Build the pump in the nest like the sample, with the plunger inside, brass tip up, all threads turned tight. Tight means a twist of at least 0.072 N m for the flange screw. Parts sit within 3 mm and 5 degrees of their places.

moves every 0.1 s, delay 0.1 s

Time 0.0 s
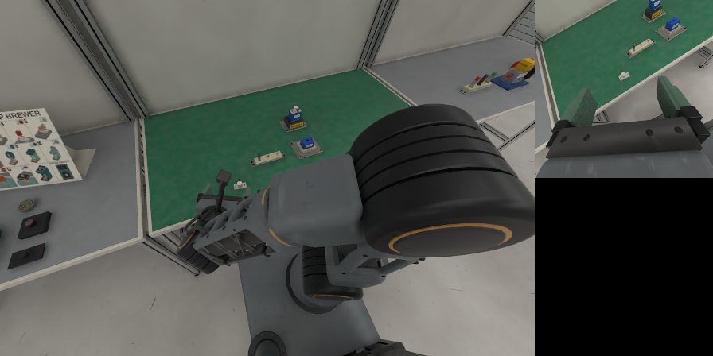C555 R472617321506546588600501493094e529534272

hold
B500500497
B501500489
B503500476
B504500464
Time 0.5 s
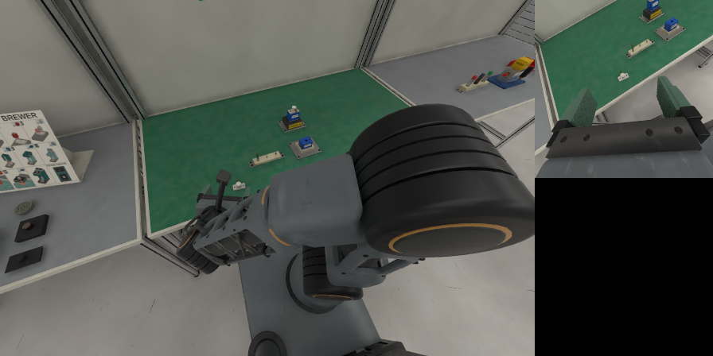C555 R472617321506546588600501493094e529534272

B505500454
R501500501 B506500445
R501500501 B507500437
B508500431
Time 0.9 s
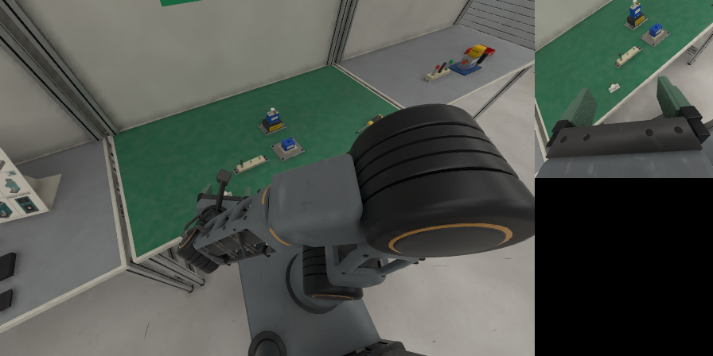C555 R472617321506546588600501493094e529534272

B508499427
B508499424
B509499422
B509499422
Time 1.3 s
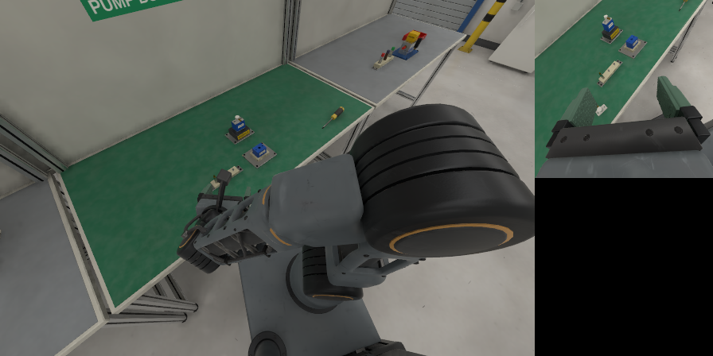C555 R472617321506546588600501493094e529534272

B508499424
B508499429
B508499433
B507499441
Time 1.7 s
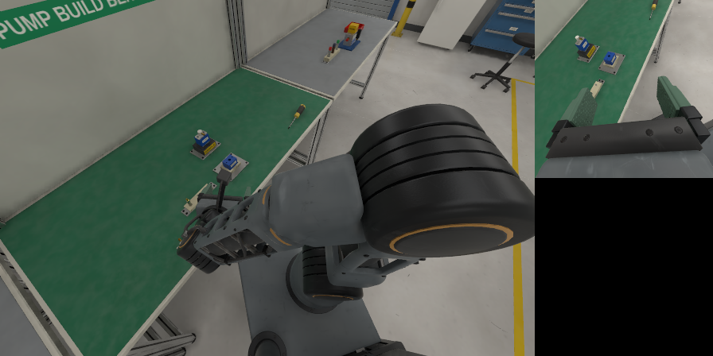C555 R472617321506546588600501493094e529534272

B505500450
B504500460
B503500471
B502500481
